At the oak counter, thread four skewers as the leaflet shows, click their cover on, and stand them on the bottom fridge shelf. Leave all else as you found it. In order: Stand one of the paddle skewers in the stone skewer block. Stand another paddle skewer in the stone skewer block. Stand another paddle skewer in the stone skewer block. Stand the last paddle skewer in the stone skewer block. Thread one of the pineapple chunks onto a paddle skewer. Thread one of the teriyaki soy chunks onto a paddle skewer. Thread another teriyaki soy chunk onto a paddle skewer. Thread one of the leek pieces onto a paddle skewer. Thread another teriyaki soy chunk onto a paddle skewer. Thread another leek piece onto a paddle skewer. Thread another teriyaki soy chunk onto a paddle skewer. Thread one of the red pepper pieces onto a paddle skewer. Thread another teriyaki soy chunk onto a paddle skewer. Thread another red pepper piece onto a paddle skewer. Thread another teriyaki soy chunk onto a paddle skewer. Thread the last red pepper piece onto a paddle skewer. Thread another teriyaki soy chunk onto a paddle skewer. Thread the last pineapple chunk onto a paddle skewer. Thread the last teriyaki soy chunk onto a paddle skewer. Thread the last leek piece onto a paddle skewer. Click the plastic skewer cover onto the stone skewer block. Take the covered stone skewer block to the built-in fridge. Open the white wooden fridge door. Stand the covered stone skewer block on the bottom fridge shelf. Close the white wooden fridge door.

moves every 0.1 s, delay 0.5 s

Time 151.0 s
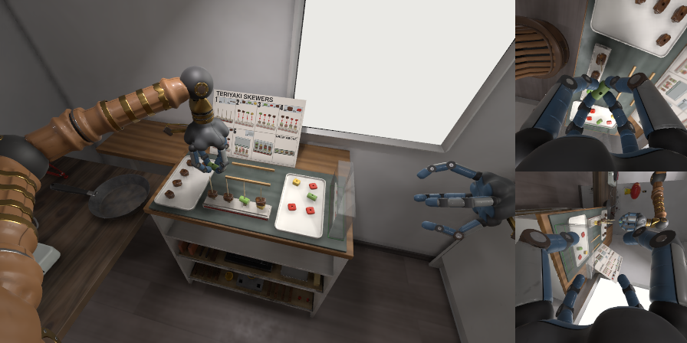C544 R615623353408533522494433574112t500434679i566500679m500566678r434500678e654634242 L463633397500600501423500564031t500524680i519500677m501474680r481500677e377579339 E507545

hold
hold
hold
L499506501m499518491r504500498
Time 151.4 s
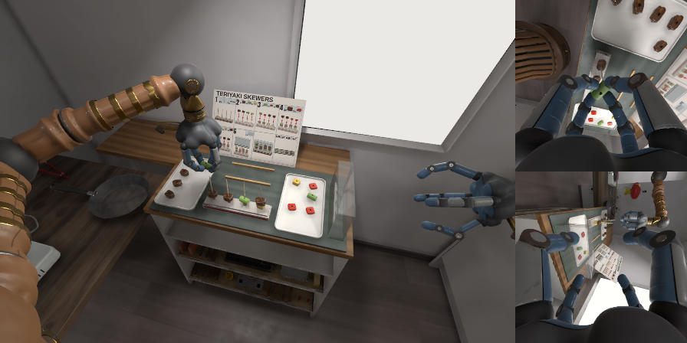C544 R615623353408533522494433574112t500434679i566500679m500566678r434500678e654634243 L458632396500600500424500565031t500524680i519500677m501474680r481500678e374578337 E507545

L500513502e502504501
L500515502
L500512501
L499511500
L499510499
L499509499
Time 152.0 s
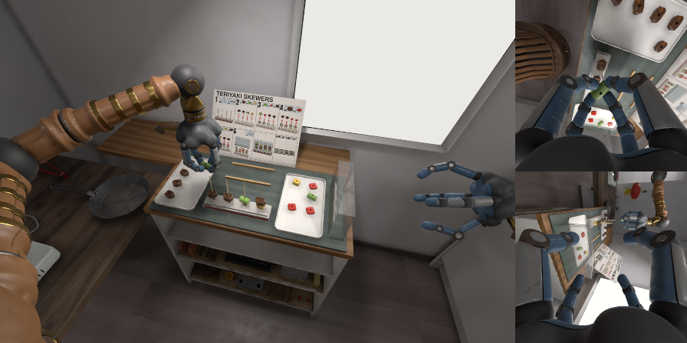C544 R615623353408533522494433574112t500434679i566500679m500566678r434500678e654634243 L458634396500600500424500565031t500524680i519500677m500474680r481500678e374579337 E507545

L499509499
L499510499
L499512499
L499519498
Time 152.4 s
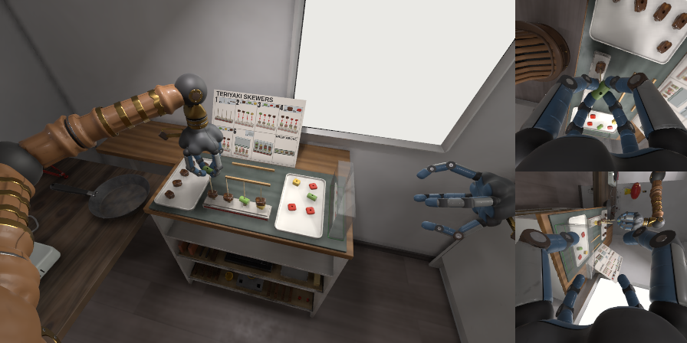C544 R615623353408533522494433574112t500434679i566500679m500566678r434500678e654634242 L459639397500600500424500565031t500524680i519500677m500474680r481500678e375581337 E507545

L499526498
L498529498e500512497
L498528498e502512498
L499523498e502513498
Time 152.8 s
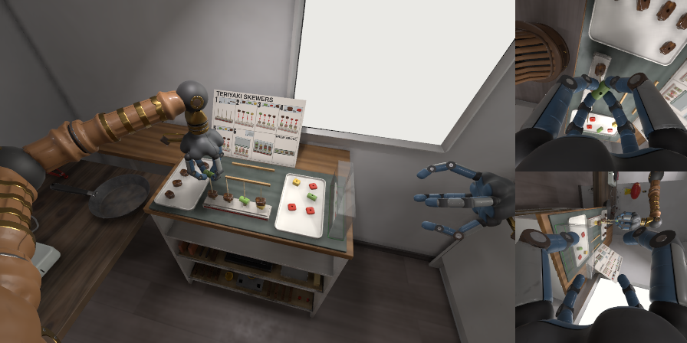C544 R615623353408533522494433574112t500434679i566500679m500566678r434500678e654634242 L459644397500600500424500565031t500524680i519500677m500474680r481500678e375584336 E507545

L499518498e502511498
L499512499
L499507499
hold
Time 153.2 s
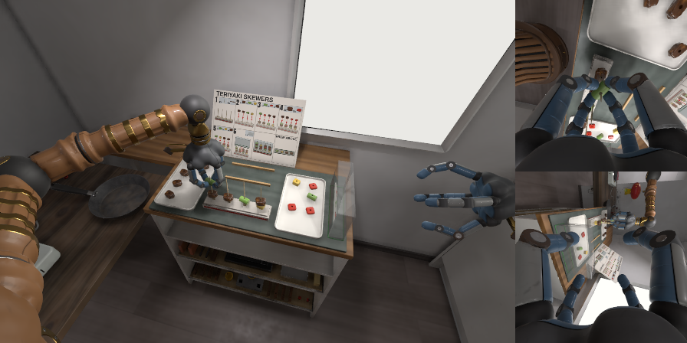C544 R615623353408533522494433574112t500434679i566500679m500566678r434500678e654634242 L459654397500600499424500565031t500524680i519500677m500474680r481500678e375589335 E507545

hold
L499499499
hold
Lt500490495i497500498m499514493r503500498
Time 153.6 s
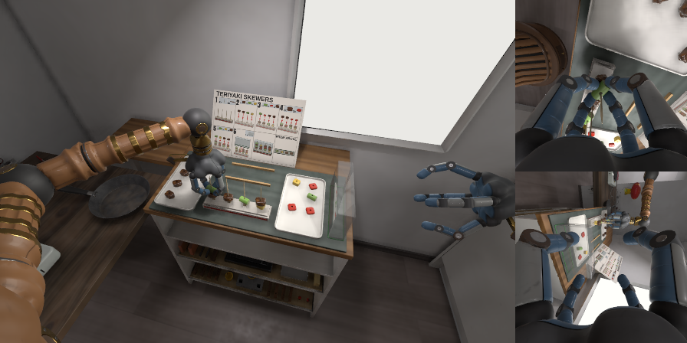C544 R615623353408533522494433574112t500434679i566500679m500566678r434500678e654634242 L459663397500600500424500565031t500524680i519500677m500474680r481500678e375594334 E507545

Lt500497498i499500499m500505498r501500499
Lt500501500i501500500m500499500r499500500
Lt500501500i501500500m500499500r499500500
L499499499t500502500i502500500m500498500r498500500
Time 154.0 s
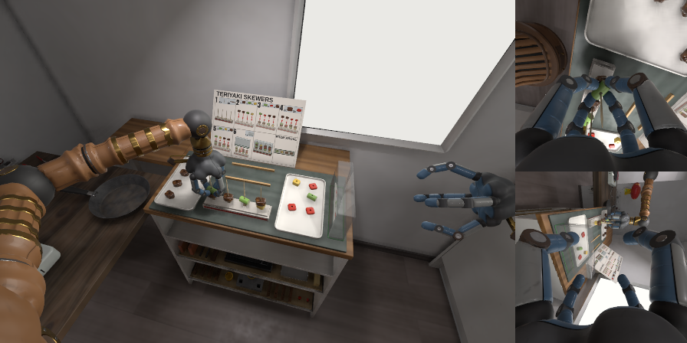C544 R615623353408533522494433574112t500434679i566500679m500566678r434500678e654634242 L459664397500600500424500565031t500524680i519500677m500474680r481500678e375595334 E507545

Lt500502500i503500500m500498500r497500500
Lt500505499i507500500m500495499r493500500
Lt500507499i510500501m500494499r490500501
Lt500505499i509500501m500496499r491500501
Li507500501m500499500
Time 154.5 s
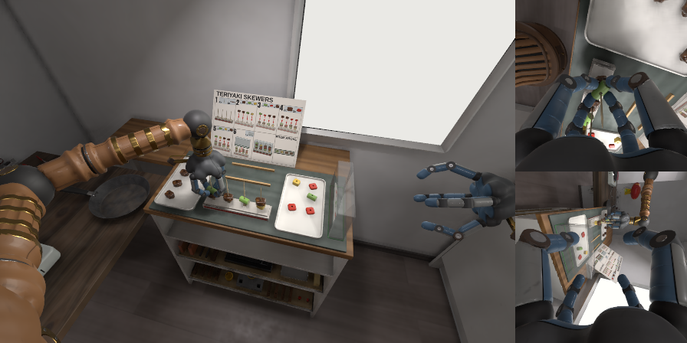C544 R615623353408533522494433574112t500434679i566500679m500566678r434500678e654634242 L459664397500600500424500565035t500526680i520500678m501472680r480500678e375595334 E507545

L499498499r497500500
L499490499r498500500
L499480499
L499469499
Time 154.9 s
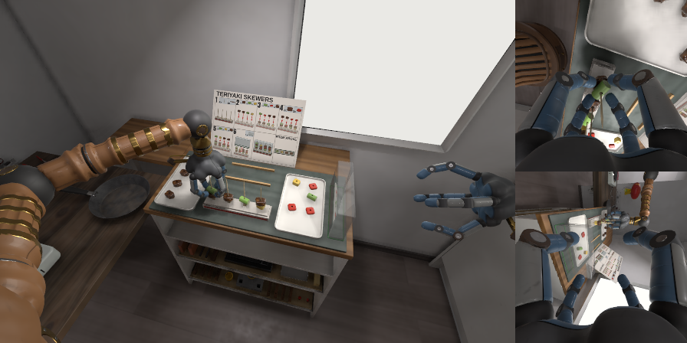C544 R615623353408533522494433574112t500434679i566500679m500566678r434500678e654634242 L458664396500600500424500565045t500532679i528500678m501467679r472500678e375595334 E507545

L500460499e500479506
L499452499e501472508
L498452502500501500500
L493476518500504500500
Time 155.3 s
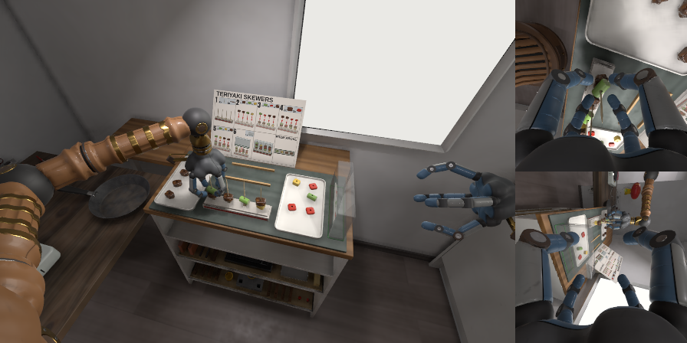C544 R615623353408533522494433574112t500434679i566500679m500566678r434500678e654634242 L458661397500600500424500565047t500533679i533500678m501467679r468500679e375594334 E507545

L488504535499505500500
L485522542499505500500
L484527543500505500500e515505510
L485528541501504500500
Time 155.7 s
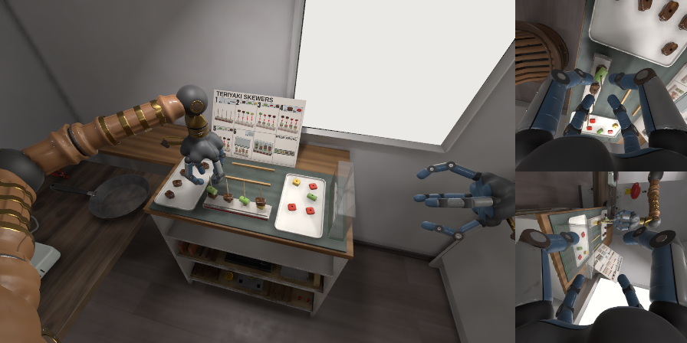C544 R615623353408533522494433574112t500434679i566500679m500566678r434500678e654634242 L458642397500600500424500565046t500533679i533500678m501467679r467500679e374585335 E507545

L485526539502504500500
L486524536502504500500
L487522534502504500500
L488521531502503501500
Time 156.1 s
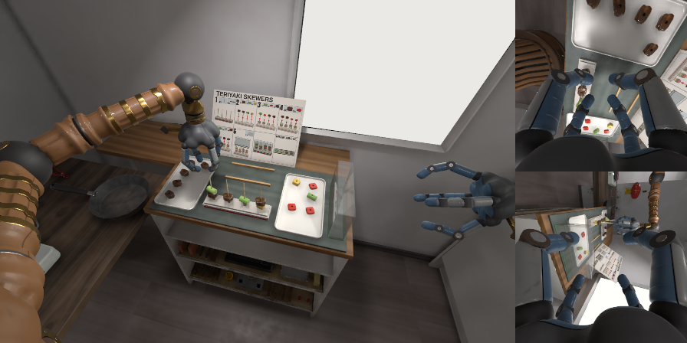C544 R615623354408533522494433574112t500434679i566500679m500566678r434500678e654634242 L453644411500600499429501570046t500533679i533500678m501467679r467500679e378582339 E507545

L489520529502503501500e521503511
L490518526501503500500e521502510
L491516523501502500500e521503509
L492515519502502501500
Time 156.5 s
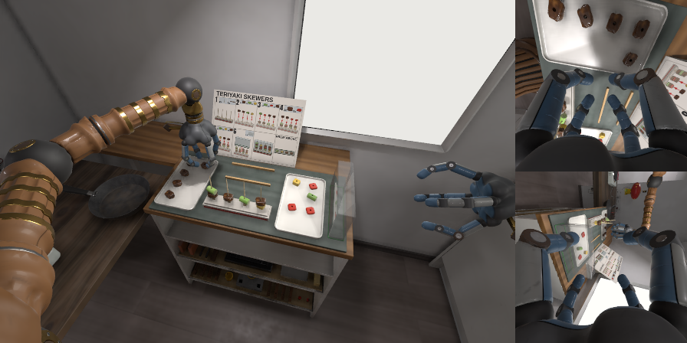C544 R615623353408533522494433574112t500434679i566500679m500566678r434500678e654634242 L447655428501600499434501575046t500533679i533500678m501467679r467500679e385585343 E507545

L493513516502502501500
L495513510
L497514504
L498512500
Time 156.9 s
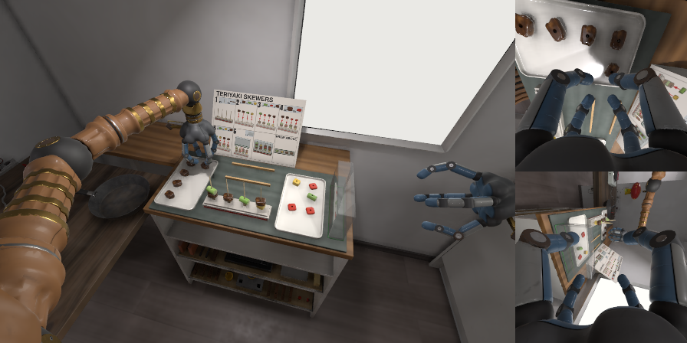C544 R615623353408533522494433574112t500434679i566500679m500566678r434500678e654634242 L443663441501600499437502578046t500533679i533500678m501467679r467500679e393586348 E507545

L499509499
L499506499
L499503499
L499501499
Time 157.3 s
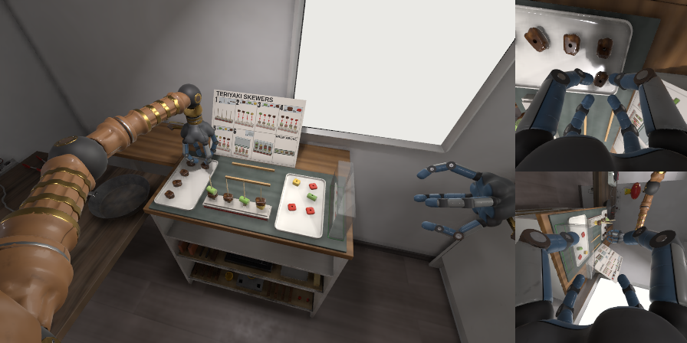C544 R615623353408533522494433574112t500434679i566500679m500566678r434500678e654634242 L441669447500600499439501579046t500533679i533500678m501467679r467500679e400588351 E507545

hold
hold
hold
L499502498500503500500
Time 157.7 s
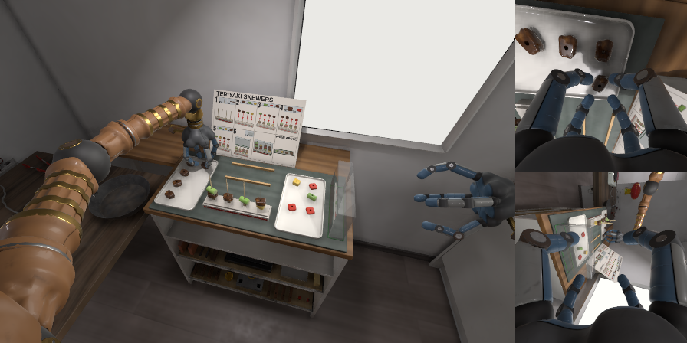C544 R615623353408533522494433574112t500434679i566500679m500566678r434500678e654634242 L441673447500600500439500579046t500533679i533500678m501467679r467500679e401591351 E507545

L499505498500506500500
L499507497500507500500
L500507497500507500500
L500509498
L499510499
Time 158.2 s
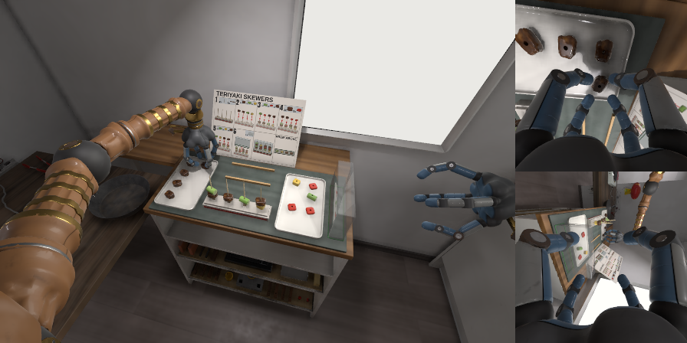C544 R615623353408533522494433574112t500434679i566500679m500566678r434500678e654634242 L441673447500600500439500579046t500533679i533500678m501467679r467500679e401591351 E507545

L499508498
L499505498
L499502499
hold
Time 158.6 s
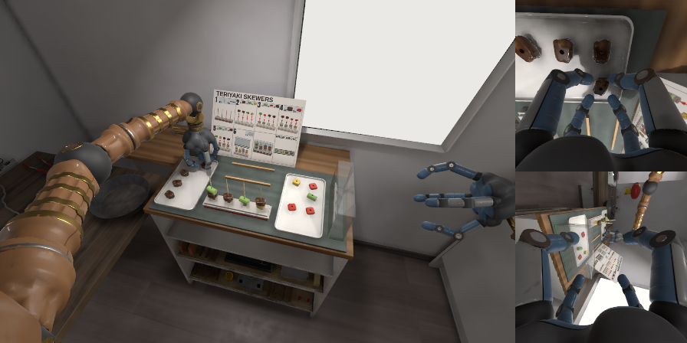C544 R615623353408533522494433574112t500434679i566500679m500566678r434500678e654634242 L441676447500600500447500585046t500533679i533500678m501467679r467500679e401592350 E507545

Lm499500500
hold
Lt500498500i498500500m499503500r502500500
Lt500492500i492500500m500509500r508500500
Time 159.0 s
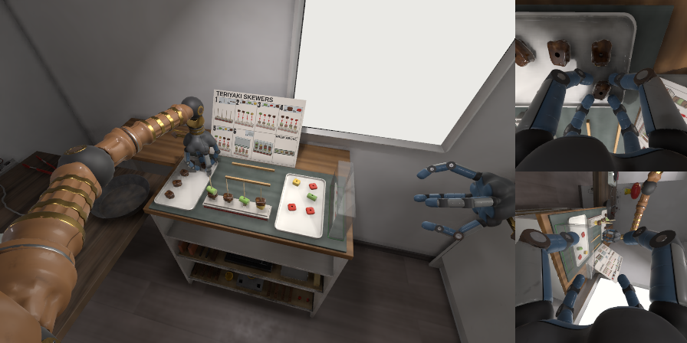C544 R615623353408533522494433574112t500434679i566500679m500566678r434500678e654634242 L441680446499600500447500585046t500533679i533500678m500467679r467500679e402594350 E507545

Lt500489500i489500500m500512500r512500500
Lt500488500i488500500m500512500r512500500
Lt500501500i488500500m500500499r512500500
Lt500496498i496500500m500505498r503500499
Lt500493496i496500496m500510495r507500495
Lt500489496i491500493m500515494r511500493
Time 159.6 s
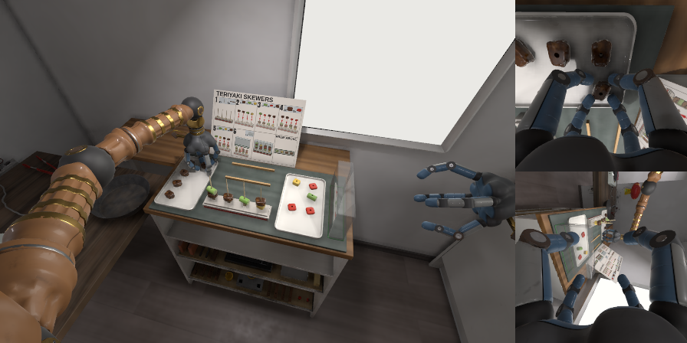C544 R615623353408533522494433574112t500434679i566500679m500566678r434500678e654634242 L441680447500600500447500585041t500531679i531500679m500470679r469500679e402594350 E507545

Lt500489495i488501492m499517492r514500492
hold
L499499498m499516493
L499492498
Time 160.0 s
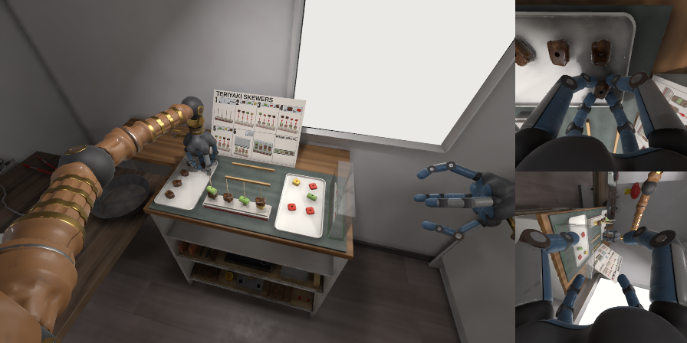C544 R615623353408533522494433574112t500434679i566500679m500566678r434500678e654634242 L441680447500600500447500585035t500527680i523500681m500473680r476500681e402594351 E507545

L500484498e499491501
L504475493500499499500e495487502
L509470486500497500500e491488499
L518470475500496500500e487491496
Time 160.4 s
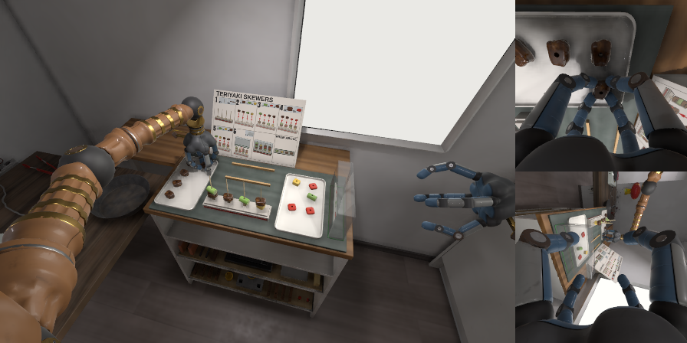C544 R615623353408533522494433574112t500434679i566500679m500566678r434500678e654634242 L441680447500600500447500585032t500525680i523499679m500474680r477500679e402594350 E507545

L527473465499495499500e487495495
L530474462499494499500e489495496
L530474462499494500500e493494498
L531474462499494500500e496494499
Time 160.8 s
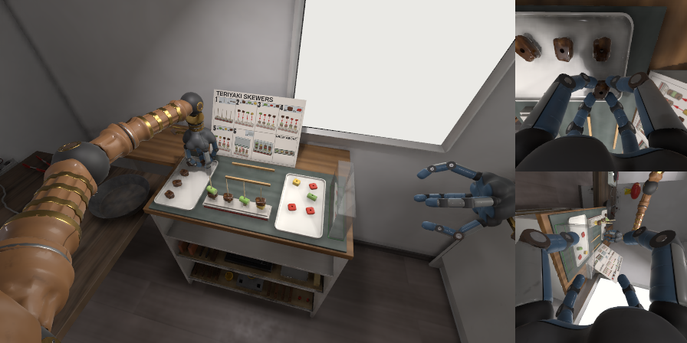C544 R615623353408533522494433574112t500434679i566500679m500566678r434500678e654634242 L442674445500600500447500585032t500525680i523499679m500474680r476500679e399591350 E507545

L531474462499494499500e498494500
L531474462498495499500
L530474462498495499500
L530475462499495500500
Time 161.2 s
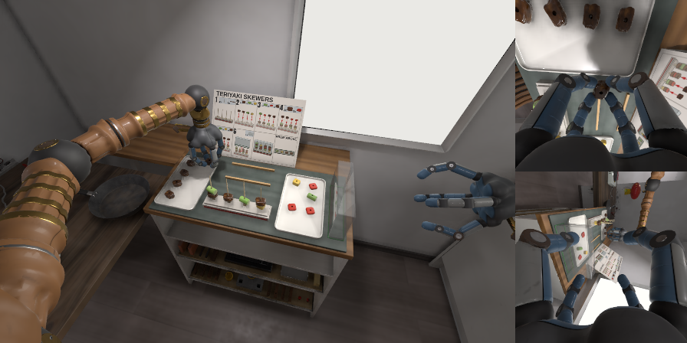C544 R615623353408533522494433574112t500434679i566500679m500566678r434500678e654634242 L454660431500600501439499580032t500525680i523499679m500474680r476500679e390586346 E507545

L529475464499495500500
L527477467499495499500e510491507
L524480471499495499500
L520483475498496500500
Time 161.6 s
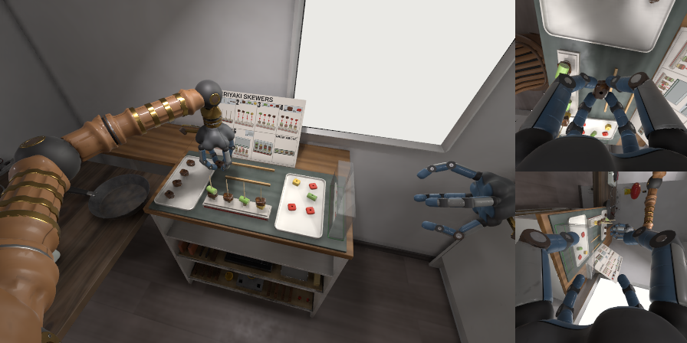C544 R615623353408533522494433574112t500434679i566500679m500566678r434500678e654634242 L466650417500600501434499575032t500525680i523499679m500474680r476500679e389584346 E507545

L516486479498497500500
L513489483499498499500
L509491487
L505493491500499500500r513498493e504492503
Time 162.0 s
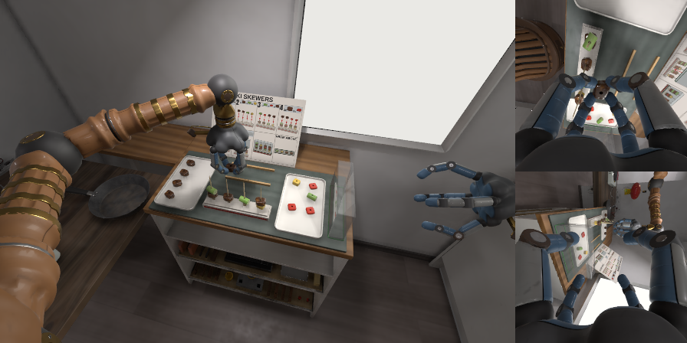C544 R615623353408533522494433574112t500434679i566500679m500566678r434500678e654634242 L479640401500600501428499569032t500525680i523499679m500474680r476500679e390581347 E507545

L503496494e503487503
Le502491502
hold
L499499499499500499500
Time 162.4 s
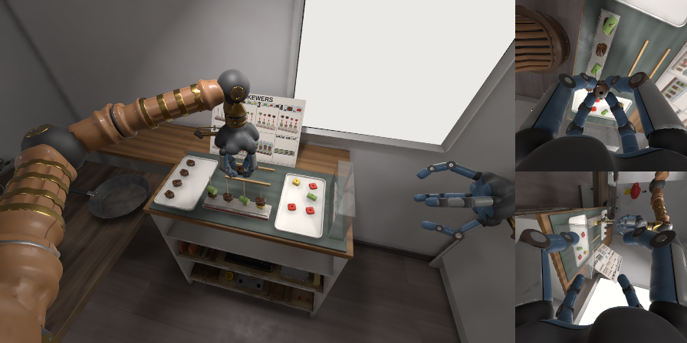C544 R615623353408533522494433574112t500434679i566500679m500566678r434500678e654634242 L487634392500600500425500566032t500525680i523499679m500474680r476500679e393579349 E507545

hold
hold
L498507498
L498513498
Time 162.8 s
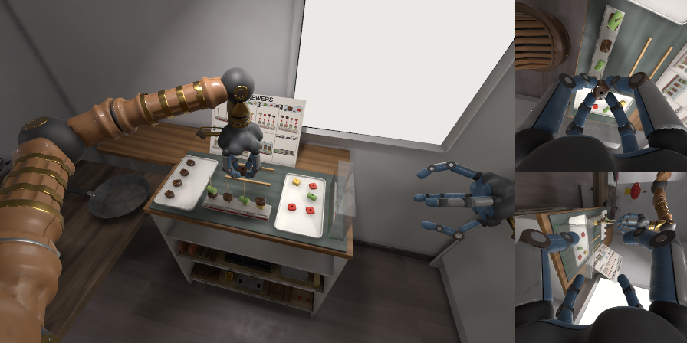C544 R615623353408533522494433574112t500434679i566500679m500566678r434500678e654634242 L489632390499600501424499565032t500525679i523499679m500474680r476500679e394575350 E507545

L498515499
L499513499
L499511498
L499509498
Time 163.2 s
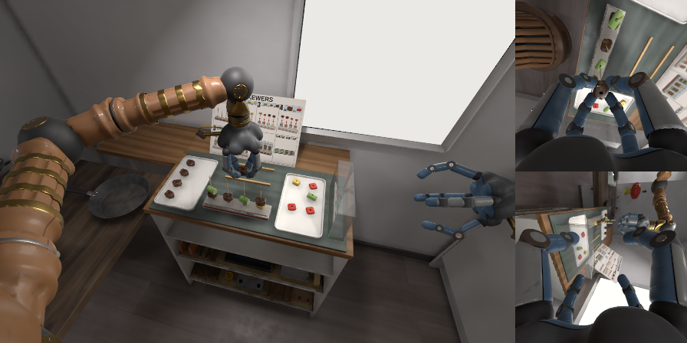C544 R615623353408533522494433574112t500434679i566500679m500566678r434500678e654634242 L489632390500600500424500565032t500525679i523499679m500474680r476500679e394575350 E507545

L498509499
L498509500
L499510499
L499512498
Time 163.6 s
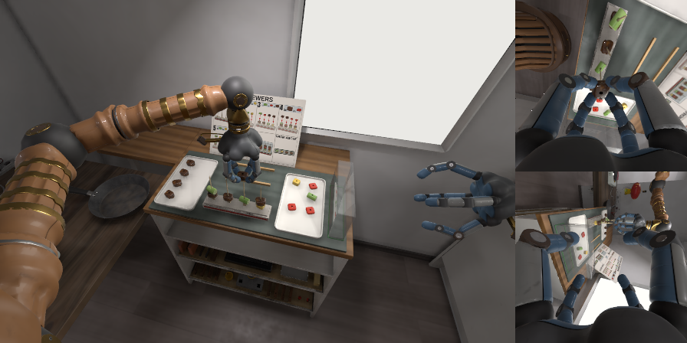C544 R615623353408533522494433574112t500434679i566500679m500566678r434500678e654634242 L489638390500600500424500565032t500525679i523499679m500474680r476500679e393579349 E507545

L499518498e501508499
L498525499e502509499
L498528499e502514498
L499528498
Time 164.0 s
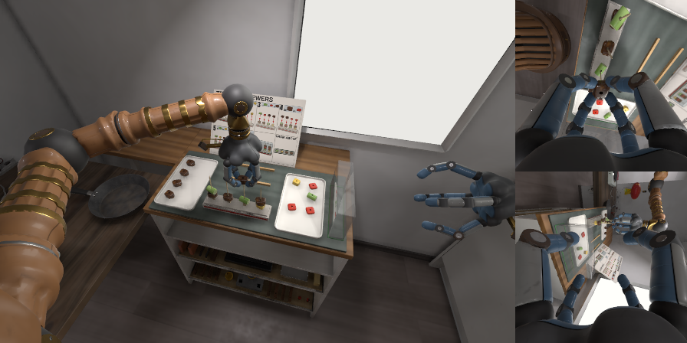C544 R615623353408533522494433574112t500434679i566500679m500566678r434500678e654634242 L489642390500600500424500565032t500525679i523499679m500474680r476500679e393582349 E507545

L499524498
L498518498
L499511498
L499506499
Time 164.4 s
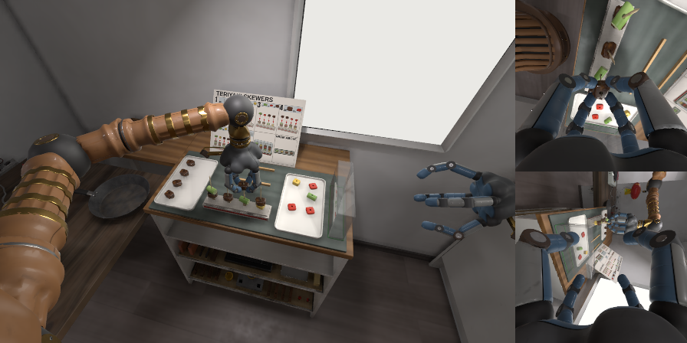C544 R615623353408533522494433574112t500434679i566500679m500566678r434500678e654634242 L489651389500600500424500565032t500525679i523499679m500474680r476500679e393585348 E507545

hold
L499500499
hold
L499500499
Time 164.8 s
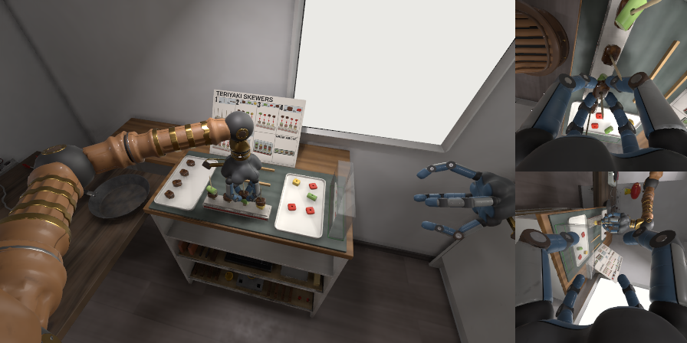C544 R615623353408533522494433574112t500434679i566500679m500566678r434500678e654634242 L489661389500600499424500565032t500525679i523499679m500474680r476500679e393592347 E507545

Lt500493497i491501496m499512495r510499495
Lt500498499i497500498m500504498r503500498
L499499499t500501500i501500500m500499500r499500500
Lt500501500i501500500m500499500r499500500
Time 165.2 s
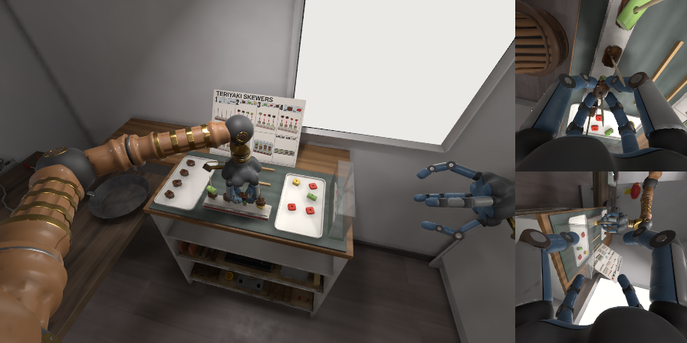C544 R615623353408533522494433574112t500434679i566500679m500566678r434500678e654634242 L489663389500600500424500565032t500525679i523499679m500474680r476499679e393593347 E507545

Lt500502500i502500500m500498500r498500500
Lt500502500i502500500m500498500r498500500
Lt500505499i506500499m500495499r494500499
Li506500500
Li505501500m500497499
hold
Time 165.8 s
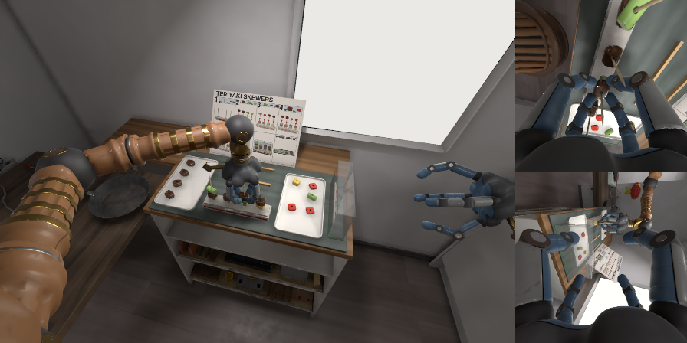C544 R615623353408533522494433574112t500434679i566500679m500566678r434500678e654634242 L489663389500600500424500565036t500527680i525499679m500472680r475500680e393593347 E507545

L499498499
L499491499i501500500m500501500
L499482499t500499500
L499471499e502483505
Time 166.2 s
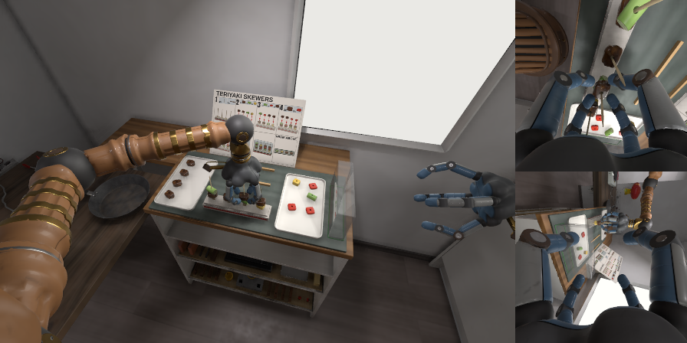C544 R615623353408533522494433574112t500434679i566500679m500566678r434500678e654634242 L489663389500600500424500565044t500532679i530499678m500468679r470500679e393593347 E507545

L499461499e502477506
L499454499500502500500e502475506
L502453499500504500500e505475507
L516466500500509500500
L532484501499514500500
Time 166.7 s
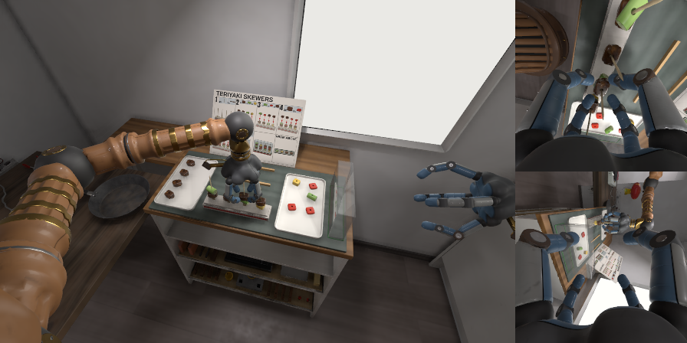C544 R615623353408533522494433574112t500434679i566500679m500566678r434500678e654634242 L489659389500600500424500565045t500532679i532500679m500468679r468500679e393591347 E507545

L544499502499516501500
L549507502500516500500e546499517
L550510501501515500500e545500514
L548509501501515499500e547503512
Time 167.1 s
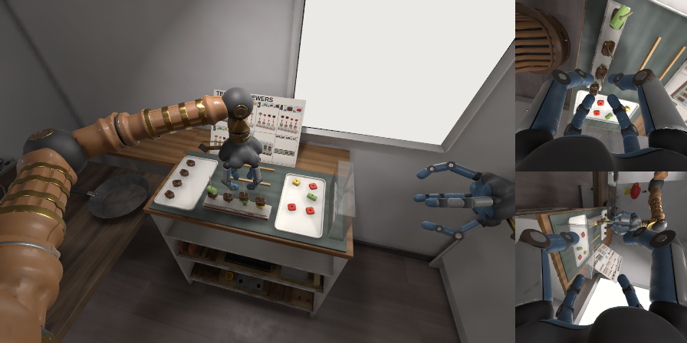C544 R615623353408533522494433574112t500434679i566500679m500566678r434500678e654634243 L490639389500600501427500568043t500531679i532500679m500468679r468500679e395578351 E507545

L545511500501515499500e544504509
L540514501501514499500e539506506
L531520501501514499500e530509503
L521527500501513499500e522512501
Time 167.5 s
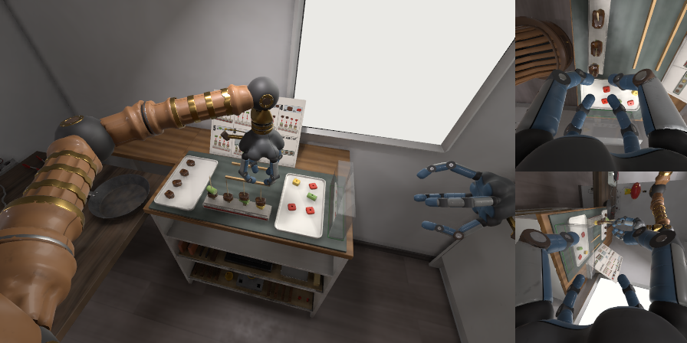C544 R615623353408533522494433574112t500434679i566500679m500566678r434500678e654634242 L507638390500600499443500582043t500531679i532500679m500468679r468500679e409578356 E507545

L511530499501512499500
L503531500501511499500
L500530499501509499500
L499527499501508500500
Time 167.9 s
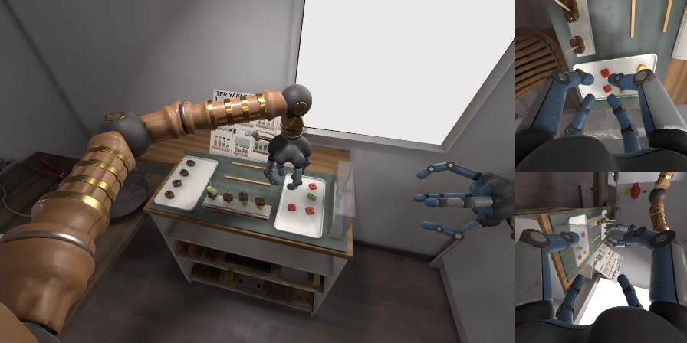C544 R615623353408533522494433574112t500434679i566500679m500566678r434500678e653634242 L527644391499600499463500593043t500531679i532500679m500468679r468500679e428579361 E507545

L499523499500507500500
L499520499500505499500e501509498
L499516499
L498514499501501500500
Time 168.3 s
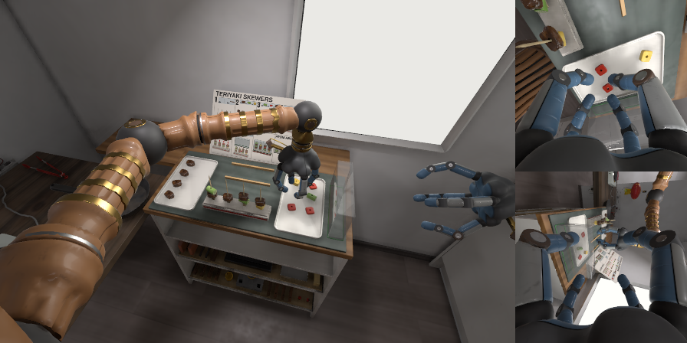C544 R614623353408533522494433574112t500434679i566500679m500566678r434500678e653634242 L534656392500600500481500598043t500531679i532500679m500468679r468500679e434584361 E507545

L498511499
L499507499
L499504499
L499502499
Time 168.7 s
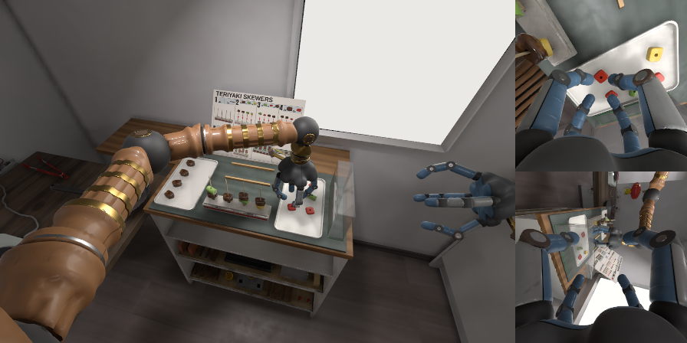C544 R614623353408533522494433574112t500434679i566500679m500566678r434500678e653634242 L534667392500600499491501600043t500531679i532500679m500468679r468500679e435590360 E507545

hold
hold
hold
L499507499t500496500i495500500m500505500r505500500
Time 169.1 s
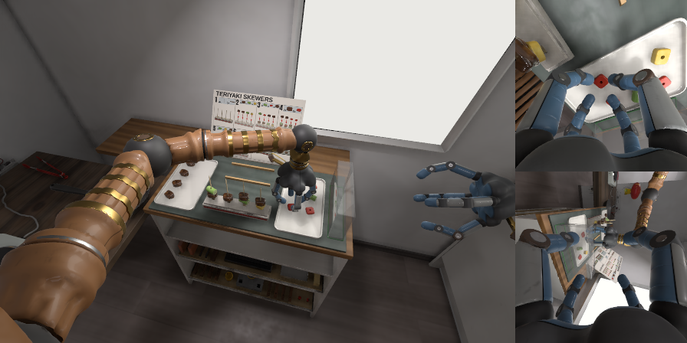C544 R614623353408533522494433574112t500434679i566500679m500566678r434500678e653634242 L534672392500600500492500600043t500531679i532500679m500468679r468500679e435592359 E507545

L499514499
L499515499t500499500i498500500m500503499r501500500
L499512499t500496498i494500497m500507497r506500497
L499508499t500499500i499500500m500501500r501500500
L499505499
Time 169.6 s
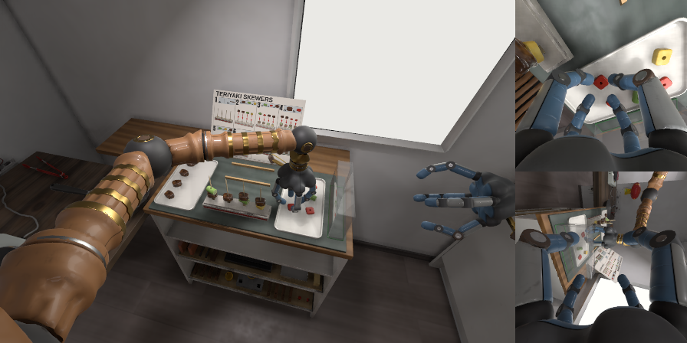C544 R614623353408533522494433574112t500434679i566500679m500566678r434500678e653634242 L534673392500600500492500600043t500531679i532500679m500468679r468500679e435593359 E507545

hold
Lm500498501
Lm500497501
Li501500501r498500501
